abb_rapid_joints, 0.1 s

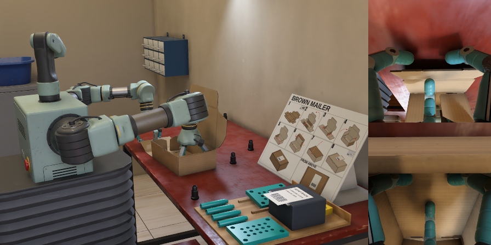R joints 98 1 -106 74 -106 92 73, 528 50 8, 0 0 -100, -86 51 0, 57, tips 0 -36 137, 31 19 137, -31 19 137. L joints 83 61 -82 86 -112 103 20, 508 372 13, -1 -26 -97, 88 45 -13, 51, tips 0 34 135, 29 -17 135, -29 -17 135. Torso joints 182. Base. Camera -209 -1326 604, 44 86 -26, 88 -47 -3
T_ROB_R: MoveAbsJ [97.8,1.5,-105.6,73.6,-105.8,92.4,73.0], vmax, fine, tool0;
T_ROB_R: g_MoveTo 56.6;
T_ROB_R: Set_thumb [0.0,-35.8,137.1];
T_ROB_R: Set_index [31.1,18.9,137.2];
T_ROB_R: Set_middle [-31.2,19.0,137.3];
T_ROB_L: MoveAbsJ [83.0,60.9,-82.0,85.9,-112.1,103.4,20.0], vmax, fine, tool0;
T_ROB_L: g_MoveTo 51.1;
T_ROB_L: Set_thumb [0.0,33.7,135.0];
T_ROB_L: Set_index [28.8,-17.1,134.6];
T_ROB_L: Set_middle [-29.0,-16.8,134.7];
Set_torso [181.7];
Set_base [0.0,0.0,0.0];

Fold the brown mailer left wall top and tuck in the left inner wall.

T_ROB_R: MoveAbsJ [96.2,1.3,-106.2,73.5,-106.5,91.2,73.7], vmax, fine, tool0;
T_ROB_R: g_MoveTo 66.0;
T_ROB_R: Set_thumb [0.0,-36.2,138.6];
T_ROB_R: Set_index [35.0,25.3,141.2];
T_ROB_R: Set_middle [-37.3,21.2,140.2];
T_ROB_L: MoveAbsJ [81.9,61.3,-81.2,88.9,-111.8,102.2,22.4], vmax, fine, tool0;
T_ROB_L: g_MoveTo 51.5;
T_ROB_L: Set_index [28.9,-17.3,134.6];
T_ROB_L: Set_middle [-29.2,-17.0,134.8];
